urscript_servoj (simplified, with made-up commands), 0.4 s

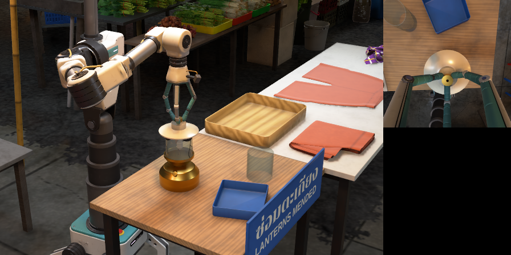R joints 103 51 -76 129 108 -103 -148, 450 -161 261, 0 0 -100, -65 -76 0, 22, tips 0 -17 200, 16 9 199, -15 9 199. Torso joints 327. Base. Camera 1296 -1847 1092, -39 82 -42, 90 43 0
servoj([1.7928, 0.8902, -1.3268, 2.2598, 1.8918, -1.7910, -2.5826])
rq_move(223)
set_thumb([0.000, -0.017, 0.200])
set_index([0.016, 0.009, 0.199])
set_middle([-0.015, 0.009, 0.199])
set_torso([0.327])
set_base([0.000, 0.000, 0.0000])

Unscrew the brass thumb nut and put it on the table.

servoj([1.7833, 0.8897, -1.3142, 2.2603, 1.8925, -1.7975, -2.6855])
rq_move(245)
set_thumb([0.000, -0.005, 0.196])
set_index([0.003, 0.001, 0.194])
set_middle([-0.003, 0.001, 0.194])
set_base([0.000, 0.000, -0.0003])
